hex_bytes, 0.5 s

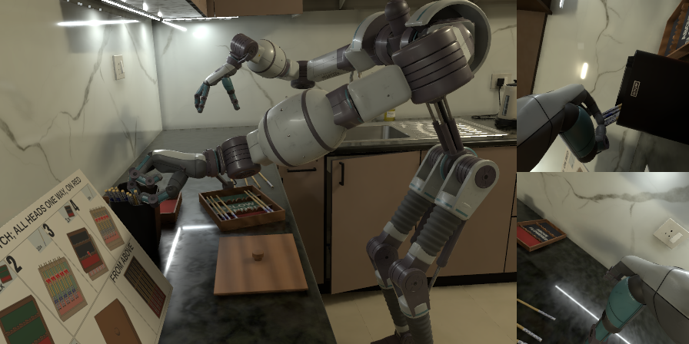R -164 218 1690, 0 100 0, -98 0 -18, 119, tips 21 -14 152, 30 130 154, 6 130 154. L -282 308 902, -64 51 -58, 76 55 -35, 0, tips 24 -48 133, 28 -69 135, 9 -54 82. Base. Camera 1284, -1 28 96, 100 4 0

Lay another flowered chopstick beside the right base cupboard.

8008008008008008000008008008008008008008008008004D87ED7E6800800800FF28008008008008008008007F37EE800800800
